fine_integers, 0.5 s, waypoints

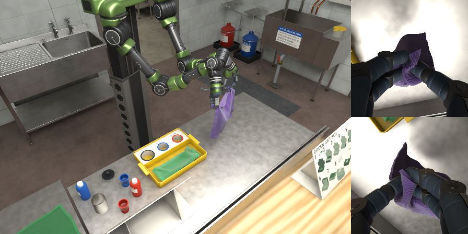R 625 -101 345, 0 0 -100, -65 76 0, 0, tips 0 -12 146, 12 3 147, -12 5 148. L 624 103 345, 0 1 -100, 64 77 1, 0, tips 0 8 145, 12 -9 146, -12 -9 146. Base. Camera 1061 -1128 1216, -43 63 -65, 84 54 -3
62461,-10068,34459,10781,-29464,9,0,0,-1234,14563,1152,258,14723,-1152,527,14817,62374,10300,34526,-10737,-29508,-96,0,0,823,14499,1152,-874,14599,-1152,-852,14628,0,0,0

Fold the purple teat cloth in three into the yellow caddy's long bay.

62531,-9702,34466,10753,-29464,56,0,0,449,13843,1152,-1096,14018,-1152,-1106,14026,62438,10740,34456,-10734,-29507,-81,0,0,-694,13709,1152,193,14137,-1152,277,14182,-568,-1773,-492
